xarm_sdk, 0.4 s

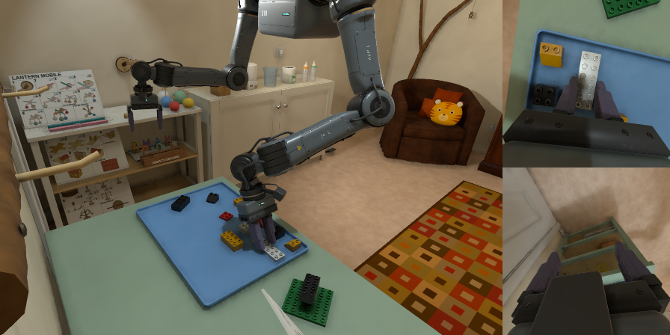R 497 -248 943, 5 5 -100, -100 2 -5, 94. L 325 400 806, -9 40 -91, 98 20 0, 31. Base. Camera 670 964 1357, -42 -79 -45, -89 45 2
right.set_servo_cartesian([496.7, -247.5, 942.6, -177.2, 2.9, -91.0])
right.set_gripper_position(850)
left.set_servo_cartesian([324.7, 400.5, 806.5, -179.8, -23.9, 101.7])
left.set_gripper_position(276)
base.move(0.0, 0.0, 0.0)

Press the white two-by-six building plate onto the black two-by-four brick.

right.set_servo_cartesian([496.6, -247.4, 942.6, -177.1, 2.9, -91.0])
left.set_servo_cartesian([324.2, 444.8, 855.3, -179.9, -23.8, 87.9])
left.set_gripper_position(150)
base.move(0.0, 0.2, 0.0)
